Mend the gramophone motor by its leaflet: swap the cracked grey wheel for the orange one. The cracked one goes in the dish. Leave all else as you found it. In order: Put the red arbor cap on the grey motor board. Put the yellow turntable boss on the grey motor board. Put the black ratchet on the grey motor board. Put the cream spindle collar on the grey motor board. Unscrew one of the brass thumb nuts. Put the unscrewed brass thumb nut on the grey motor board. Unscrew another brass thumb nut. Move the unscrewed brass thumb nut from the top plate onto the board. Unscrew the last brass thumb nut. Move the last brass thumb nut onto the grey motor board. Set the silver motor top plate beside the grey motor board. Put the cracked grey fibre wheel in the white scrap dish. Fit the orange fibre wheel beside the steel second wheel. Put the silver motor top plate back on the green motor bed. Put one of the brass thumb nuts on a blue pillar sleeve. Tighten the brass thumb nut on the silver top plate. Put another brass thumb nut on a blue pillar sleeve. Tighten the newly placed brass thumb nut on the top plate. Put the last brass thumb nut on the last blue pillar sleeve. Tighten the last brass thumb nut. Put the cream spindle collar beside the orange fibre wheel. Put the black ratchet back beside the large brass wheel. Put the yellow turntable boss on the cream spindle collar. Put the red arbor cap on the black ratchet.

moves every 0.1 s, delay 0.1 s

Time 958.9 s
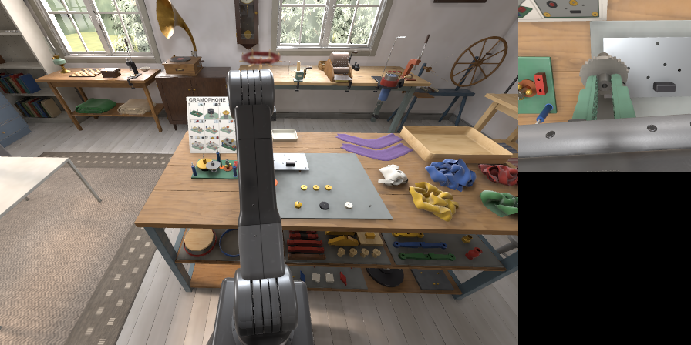C542 R514630463503598521600496502015e501546362 E503541

R541500510514511502500
R535501509513511502500
R533503508511508501500
R533506507508506500500
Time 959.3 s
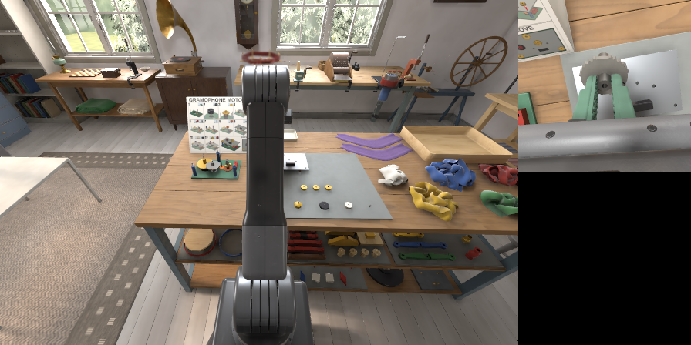C542 R530631468505592538599499487015e508544361 E503541

R534513506
R534520506502501500500
R524520504
R510515501
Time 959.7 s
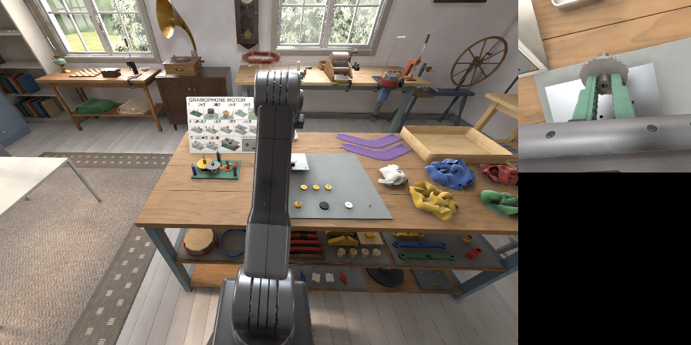C542 R543639470506591542599500485015e514549364 E503541

R501507499
hold
hold
R500499499
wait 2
R499499499
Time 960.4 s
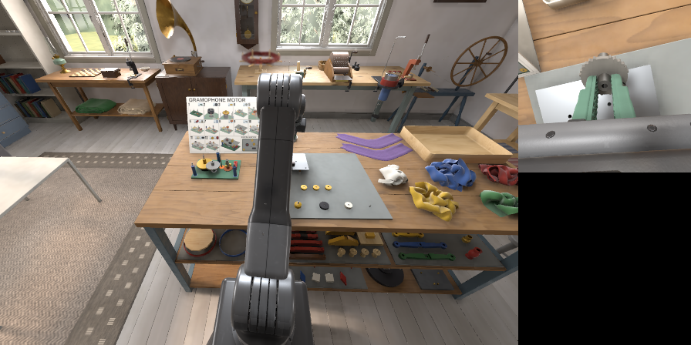C542 R544641470507591542599500485015e514550365 E503541

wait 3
R499500507502500500500
R500502516503500500500
R500506528506500499500
R501507538509500498500
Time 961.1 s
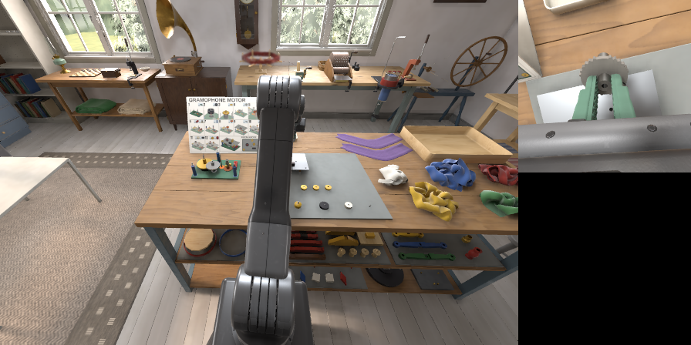C542 R544642475507589544599500485015e514554369 E503541

R500509544510500498500
R501509545510500499500
R501508545511500499500
R501508545511500498500
